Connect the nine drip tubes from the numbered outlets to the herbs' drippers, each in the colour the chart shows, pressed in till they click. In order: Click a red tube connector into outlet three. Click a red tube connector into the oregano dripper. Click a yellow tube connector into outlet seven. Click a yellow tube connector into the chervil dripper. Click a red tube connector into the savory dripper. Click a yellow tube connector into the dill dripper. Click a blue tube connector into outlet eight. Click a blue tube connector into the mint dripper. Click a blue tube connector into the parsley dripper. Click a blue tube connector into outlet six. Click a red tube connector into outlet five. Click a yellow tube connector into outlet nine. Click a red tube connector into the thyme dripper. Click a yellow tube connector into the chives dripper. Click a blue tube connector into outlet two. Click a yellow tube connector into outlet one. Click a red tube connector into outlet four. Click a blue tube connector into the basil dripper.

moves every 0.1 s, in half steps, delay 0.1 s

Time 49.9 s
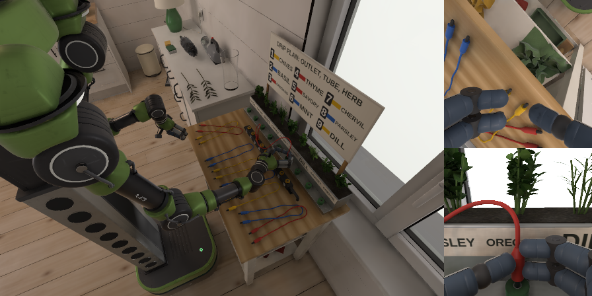C550 R562696399592507539539491408004t500489626i512510629m488510630e451660317 L435692428549587498423544547019t500518629i512483631m488483631e341645393

R501512497
hold
hold
hold
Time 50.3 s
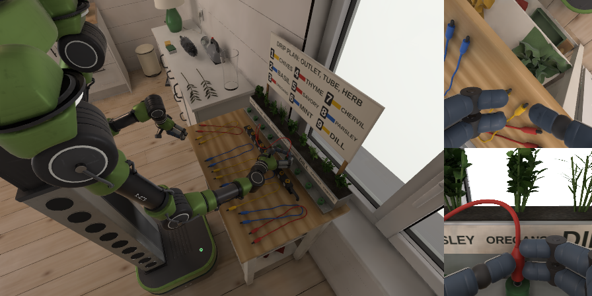C550 R562697399592507539539491409004t500489626i512510629m488510630e451660317 L435692428549587498424545547019t500518629i512483631m488483631e341645393

hold
hold
R501510497
R501516497
R501520497
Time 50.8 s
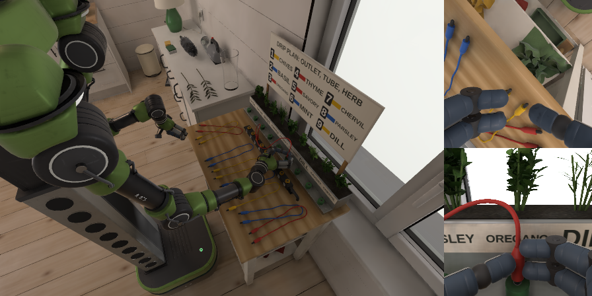C550 R562697399592507539539491409004t500489626i512510629m488510630e452660318 L435692428549587498424544547019t500518629i512483631m488483631e341645393

R498524496
R498528496
R498530496
hold
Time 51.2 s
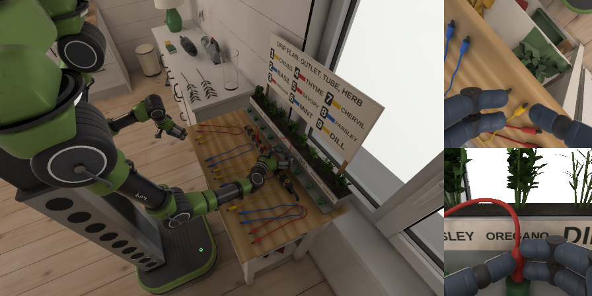C550 R562699399592506539539491409004t500489626i512510629m488510630e452659318 L435692428549587498424545547019t500518629i512483631m488483631e341645393

R500522496
hold
hold
R500512496
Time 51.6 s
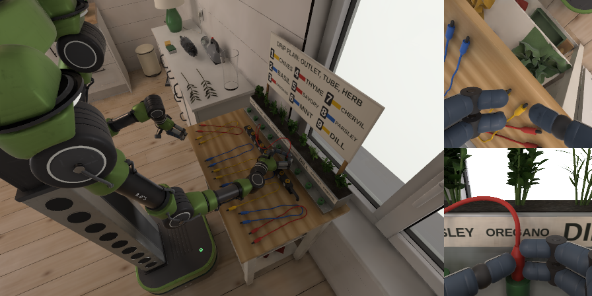C550 R562699399592506539539491409004t500490626i512510629m488510630e453659318 L435692428549587498424545547019t500518629i512483631m488483631e341645393

R501504497500500500500
R501502497502500499500t500509495i500492496m500491495
Rt500500501i500501499m500500498
Rt500493503i500506501m500506500
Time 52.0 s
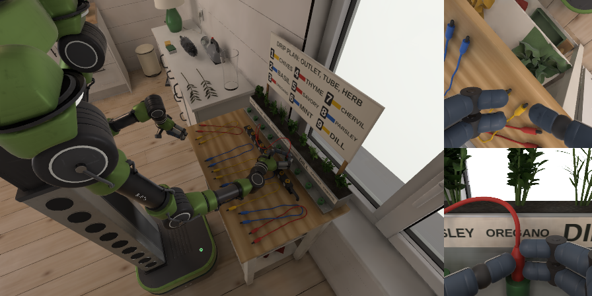C550 R562699399592506539540491409005t500489627i512511630m488511630e452660318 L435692428549587498423544547019t500518629i512483631m488483631e341645393

Rt500492503i500507501m500507500
Rt500493503i500506501m500506501
R501500497i500503501m500503501
R493500495t500499500
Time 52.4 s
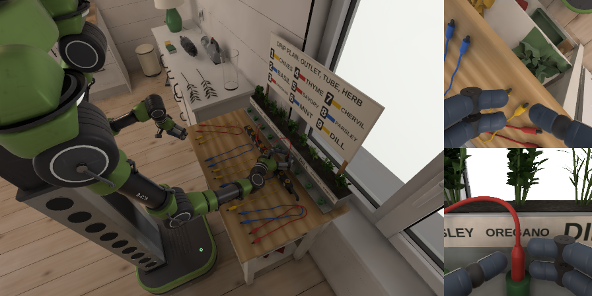C550 R563699399592506539539491408019t500481630i512517631m488518631e452659318 L435692428549587498423544547019t500518629i512483631m488483631e341645393

R484498491t500501500m500499500
R476498488i500499500
R472496485t500504500i500495500m500496500
R469494485t500505500m500495500
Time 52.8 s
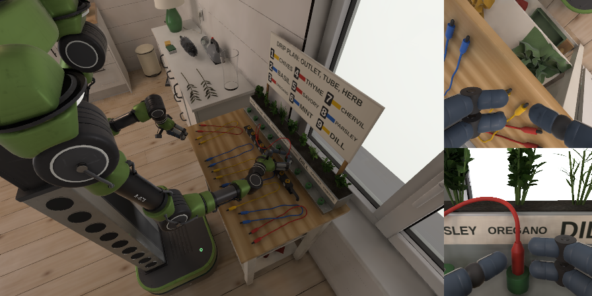C550 R560698398592506539539491409018t500482630i512517631m488517631e450660317 L435692428549587498423544547019t500518629i512483631m488483631e341645393

R468490483t500505500i500495500m500495500
R469486485t500505500i500494500m500495500
R472480485t500505500i500495500m500495500
R475472486503496505500t500505500i500494500m500495500
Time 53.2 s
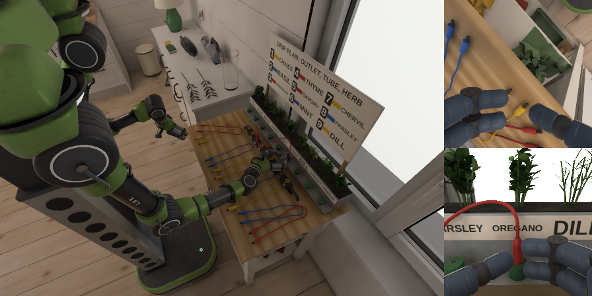C550 R554696396592506539539491409006t500488630i512510631m488511631e444661313 L435692428549587498423544547019t500518629i512483631m488483631e341645393

R474458485504490512500t500505500i500494500m500495500
R463438481501484522500t500502499i500498499m500498499
R450424474496480531500t500508495i500494496m500494497
R432426466487484543500t500513490i500490493m500490493
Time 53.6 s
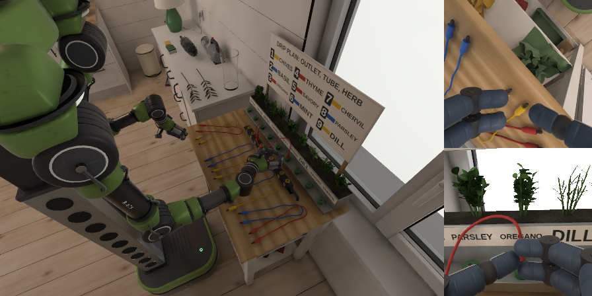C550 R549688394588513545546496411000t500493629i512505630m488506630e437662309 L435692428549587498423544547019t500518629i512483631m488483631e341645393

R415442459475492552500t500516487i500487492m500487492
R402462457466502559500t500510493i500491495m500492495
R396478458459512560500t500505497i500495498m500495498
R394494461460518562500t500500501i500499500m500499500
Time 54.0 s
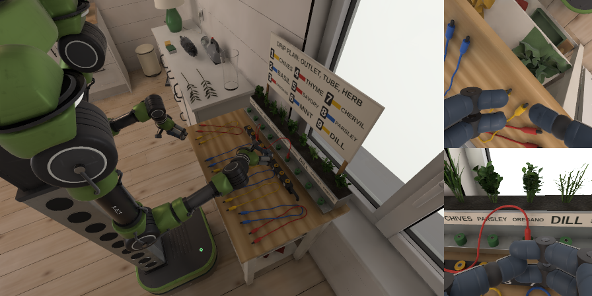C550 R531678387576549543550497414000t500498626i512502628m488502628e426661302 L435692428549587498424545547019t500518629i512483631m488483631e341645393

R386510465470520563500t500497502i500502501m500502502
R379524472480516569500t500497501i500502501
R373536479486514573500
R371544487485512574500t500498501i500502501m500502501
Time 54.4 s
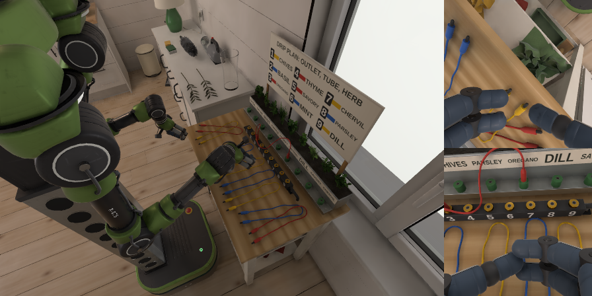C550 R514681383558576528543501409000t500495627i512504630m488504630e423661299 L435692428549587498424544547019t500518629i512483631m488483631e341645393

R371552491479510577500t500494501i500506501m500506501
R376554493476510574500t500488502i500512501m500511501
R386554495472508571500t500488501i500512500m500512500
R403556497469508562500
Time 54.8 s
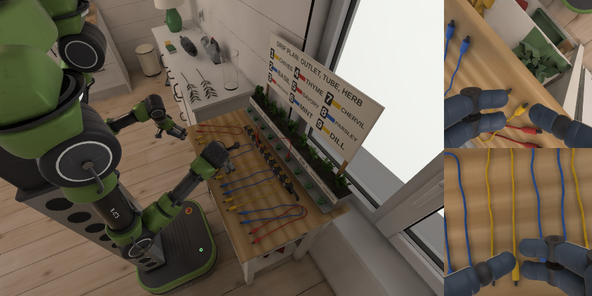C550 R491689381522596515534506406008t500487629i512512631m488511631e424661298 L435692428549587498424544547019t500518629i512483631m488483631e341645393

R432556500473506551500i500504500m500504500
R459550499479504534500t500499500i500501500
R479534500488502520500
hold
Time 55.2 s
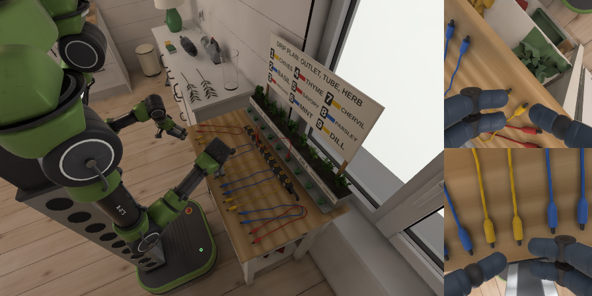C550 R479698380496600499529501404019t500482629i512517631m488517631e428661301 L435692428549587498423544547019t500518629i512483631m488483631e341645393

R499506498
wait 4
R503504496
hold
hold
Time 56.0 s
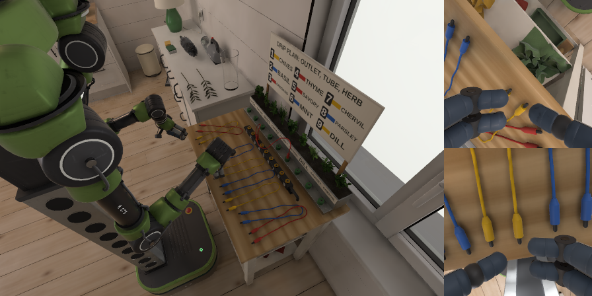C550 R479699380494600498529500404019t500482629i512517631m488517631e429661302 L435692428549587498424544547019t500518629i512483631m488483631e341645393

hold
R507522501500498500500
R514538501500496500500
R517550502
R514552501500496500500
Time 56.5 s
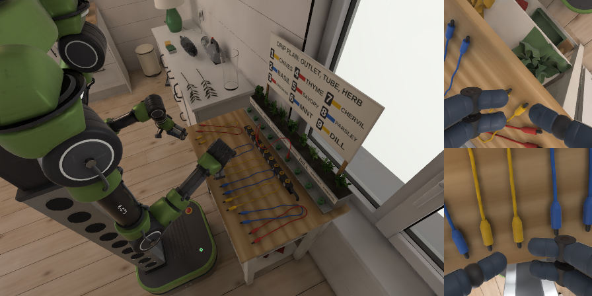C550 R480701380493600498530500405019t500482629i512517631m488517631e430661302 L435692428549587498424544547019t500518629i512483631m488483631e341645393

R509548500
R504540498
R502532499
R501526497
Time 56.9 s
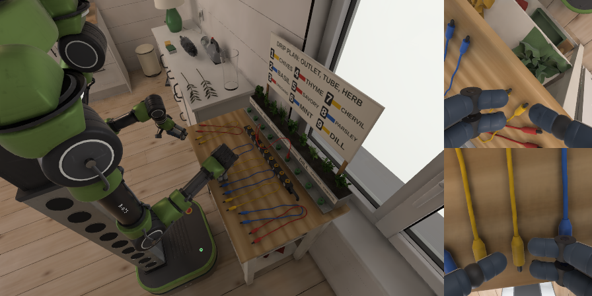C550 R482710381493600498532500405019t500482629i512517631m488517631e430662303 L435692428549587498423544547019t500518629i512483631m488483631e341645393

R500516500
R500510500
R498506501
hold
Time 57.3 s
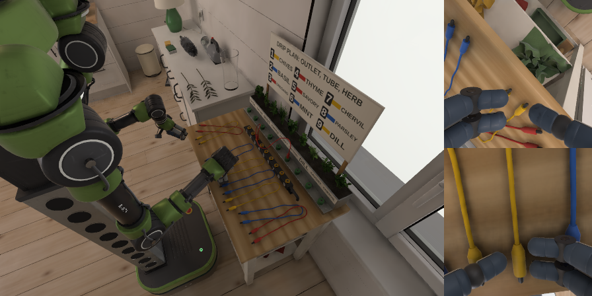C550 R482712381493600498532500405019t500482629i512517631m488517631e430662303 L435692428549587498424544547019t500518629i512483631m488483631e341645393

R500508500
R500512500
R501512502t500504500i500495500m500495500
R500512500
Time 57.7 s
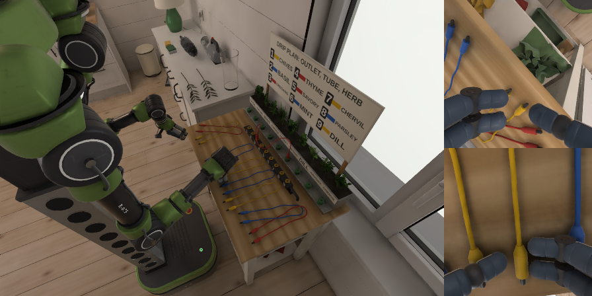C550 R481713382494600498532500405018t500482628i512517630m488517631e430662303 L435692428549587498424544547019t500518629i512483631m488483631e341645393

Rt500503501m500495500
Rt500503502i500496501m500495500
Rt500503502i500496501m500495500
Rt500498502i500495501m500500499
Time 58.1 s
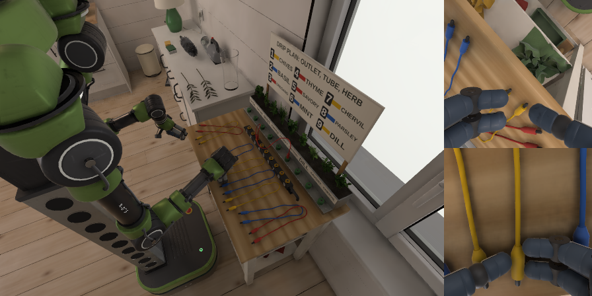C550 R481713382494600498532500405009t500486628i512512630m488512631e431662303 L435692428549587498424545547019t500518629i512483631m488483631e341645393

Rt500505497i500496498m500495497
Rt500512492i500492494m500490494
Rt500517488i500489492m500487492
Ri500488493m500487492
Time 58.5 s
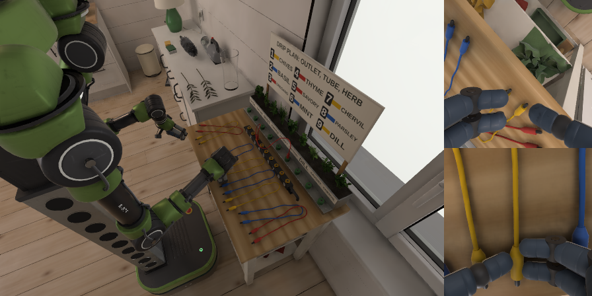C550 R481713382494600498532500405005t500488627i512510629m488510630e430662303 L435692428549587498424544547019t500518629i512483631m488483631e341645393

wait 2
Rt500514492
hold
R502504495
R502496495
R500486496
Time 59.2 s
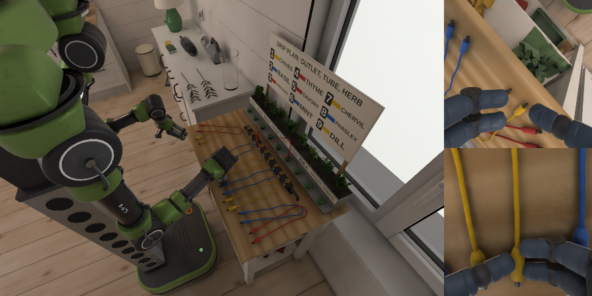C550 R481713382494600498532500405004t500489626i512510629m488510630e431662303 L435692428549587498424545547019t500518629i512483631m488483631e341645393

R501476497
R501468497
R501462497
R501466497
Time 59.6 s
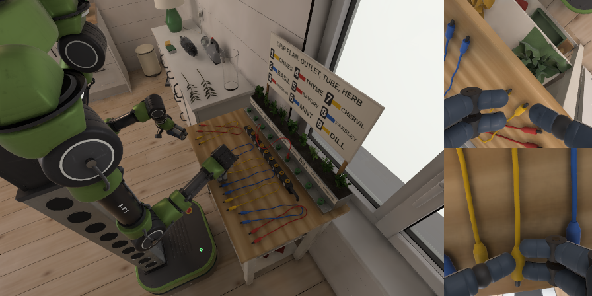C550 R481710382494600498532500405004t500489626i512510630m488510630e431662303 L435692428549587498424544547019t500518629i512483631m488483631e341645393

hold
hold
hold
R502502499
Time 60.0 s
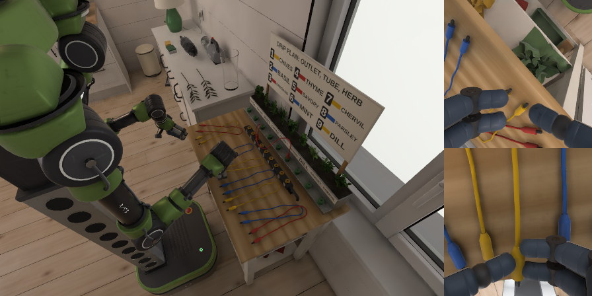C550 R481705382494600498532500405004t500489626i512510630m488510630e431662303 L435692428549587498424544547019t500518629i512483631m488483631e341645393

hold
R501498497502500499500
R501472497505496493500
R500442496510492485500
R505410497519486472500
R516394496524484465500
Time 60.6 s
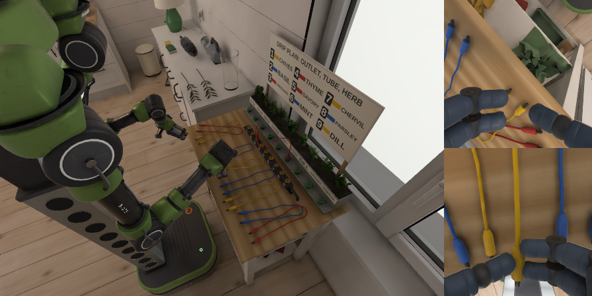C550 R481701382497600500534501406004t500489626i512510630m488510630e430662303 L435692428549587498423544547019t500518629i512483631m488483631e341645393

R546396501524486460500
R579412504521492462500
R608438508514496466500
R626460512508498468500
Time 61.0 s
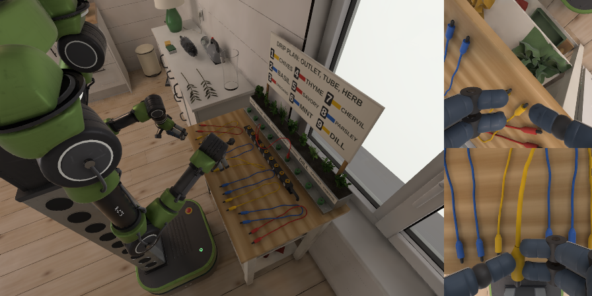C550 R490682383521597515542505409004t500489626i512510630m488510630e429661302 L435692428549587498424545547019t500518629i512483631m488483631e341645393

R634476513504496473500
R636482514500496475500
R638484513499494478500
R634486513500494475500
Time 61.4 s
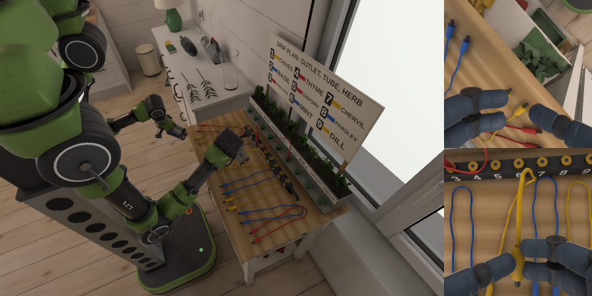C550 R513677386535592518545501411004t500489626i512510630m488510630e441661311 L435692428549587498423544547019t500518629i512483631m488483631e341645393

R616492509511496465500
R594498507522496452500
R579506504532498440500
R572514503534500432500
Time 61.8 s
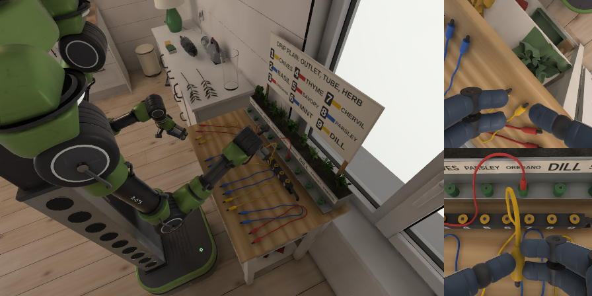C550 R531675388549584524547497412004t500489626i512510630m488510630e445661314 L435692428549587498423544547019t500518629i512483631m488483631e341645393

R565528504530500428500
R559544505527500427500
R541554501528498433500
R523556497531496438500
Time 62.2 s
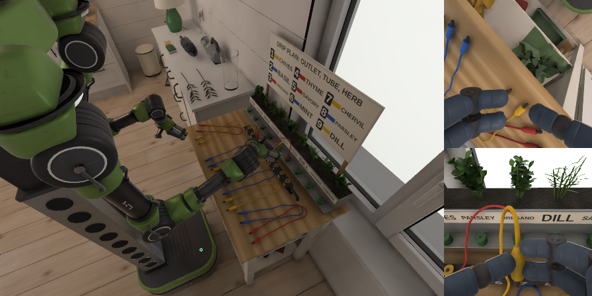C550 R544678390577553537546495412004t500489626i512510630m488510630e437662308 L435692428549587498424544547019t500518629i512483631m488483631e341645393

R511554494529500444500
R505554493522508448500
R505554493514512459500
R504556495507512471500
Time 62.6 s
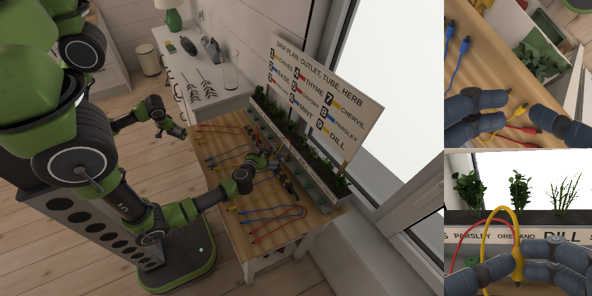C550 R548687390589514543544493410004t500489626i512510630m488510630e433662306 L435692428549587498423544547019t500518629i512483631m488483631e341645393

R505546497502508483500
R504530498
hold
hold
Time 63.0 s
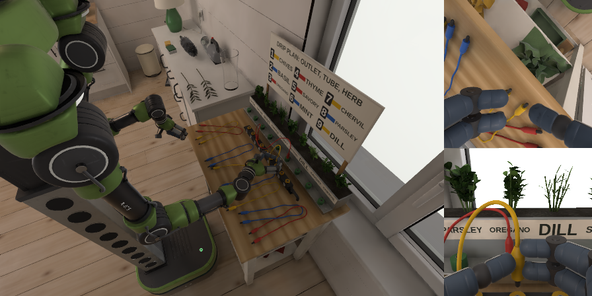C550 R548693390592504539539491408004t500489626i512510630m488510630e435662308 L435692428549587498423544547019t500518629i512483631m488483631e341645393

hold
hold
hold
hold
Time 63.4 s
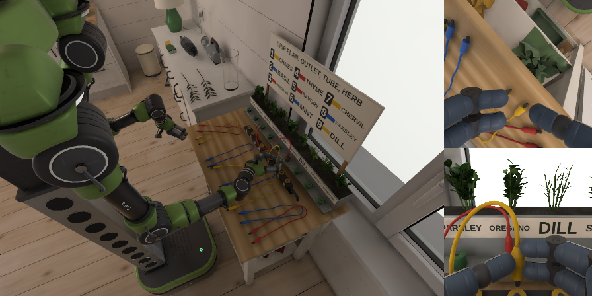C550 R548693390592504539539491408004t500489626i512510630m488510630e435662308 L435692428549587498424544547019t500518629i512483631m488483631e341645393

R499502498
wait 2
R496508497
R494514497498500501500
R495518498
R499516498
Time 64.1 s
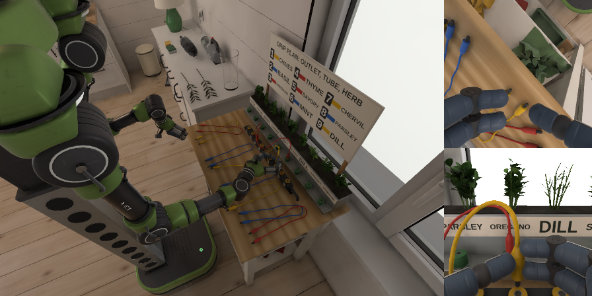C550 R548694390592504539539490408004t500489626i512510630m488510630e435662307 L435692428549587498423544547019t500518629i512483631m488483631e341645393

R503512501
R504512500
R504512500
R504514498
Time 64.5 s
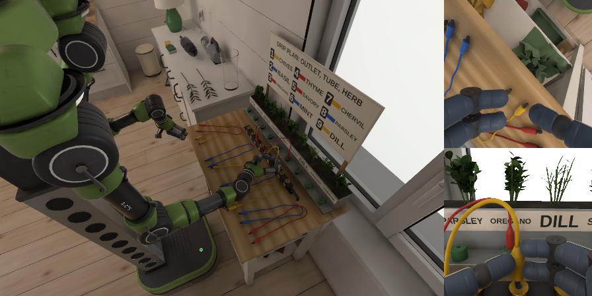C550 R548696390592505539539490408004t500489626i512510630m488510630e436662308 L435692428549587498424544547019t500518629i512483631m488483631e341645393

R504512498
R502514499
hold
Rt500511493i500488493m500487493
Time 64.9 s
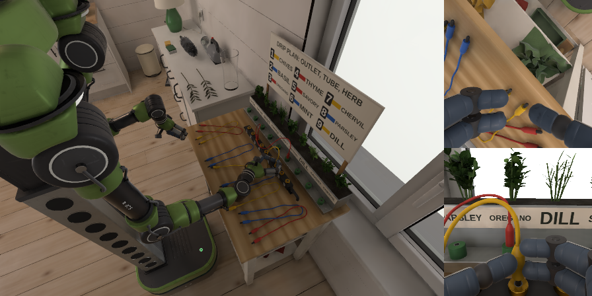C550 R548697390592504539539490408002t500491626i512510630m488510630e437662308 L435692428549587498424544547019t500518629i512483631m488483631e341645393

Rt500510495i500489494m500488494
Rt500508496i500491495m500489495
Rt500506498i500492496m500491496
Rt500504499i500494497m500493497
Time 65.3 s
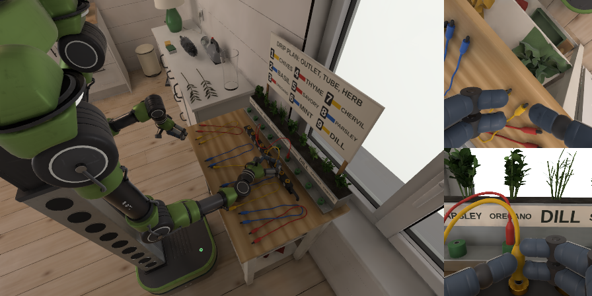C550 R548698390592505539539490408003t500491626i512510631m488510631e437662309 L435692428549587498424544547019t500518629i512483631m488483631e341645393

R499508498t500501500i500496497m500495497
R499514498t500500501i500497498m500496498
R499518498
R499522498t500502500m500495498
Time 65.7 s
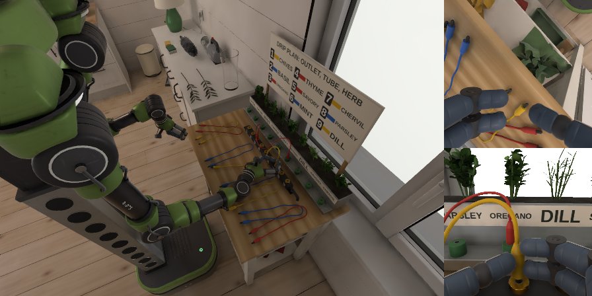C550 R548698390592504539539490408004t500489627i512510631m488511631e437662309 L435692428549587498424545547019t500518629i512483631m488483631e341645393

R500524500t500503499i500496498
R500522500
R502518499
R502516499i500495497m500494497
